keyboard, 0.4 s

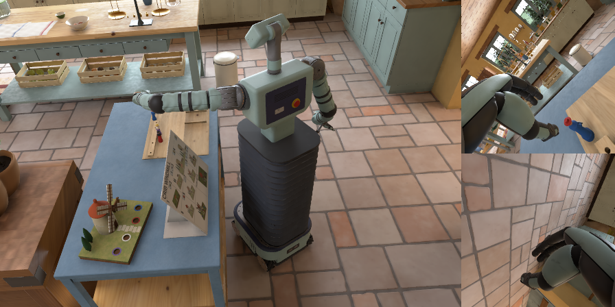R 585 1539 1832, 79 61 -10, -16 36 92, 30, tips 13 18 105, 17 61 105, 4 60 106. L -534 1137 1670, -8 94 34, 7 34 -94, 45, tips 13 -10 105, 18 -68 106, 4 -68 105. Base. Camera 2134, -4 68 73, 100 6 0

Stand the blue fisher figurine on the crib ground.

L> a8 f39 w22 k2 q13 l3
